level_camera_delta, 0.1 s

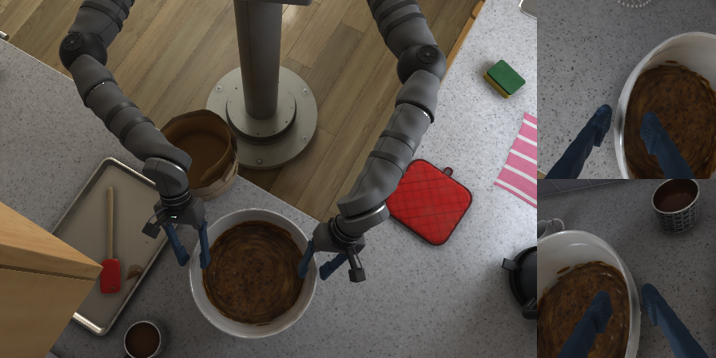R -166 1072 101, 13 73 -67, -95 29 13, 37. L 107 1074 75, -29 87 -40, -95 -30 6, 36. Camera 2120, 0 97 26, 100 0 0

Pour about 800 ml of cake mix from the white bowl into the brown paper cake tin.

R506536493500500500497 L493536494499499500500
